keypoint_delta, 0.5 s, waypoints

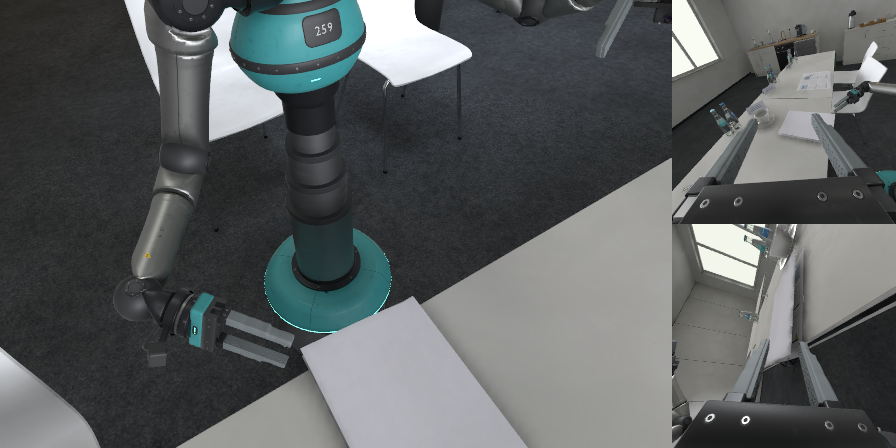R -110 607 305, 93 23 -27, -28 95 -15, 42. L 344 263 492, -55 28 -79, -78 15 60, 80. Camera 655, -4 74 67, 100 5 0

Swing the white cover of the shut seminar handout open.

R542505487500498501502498502
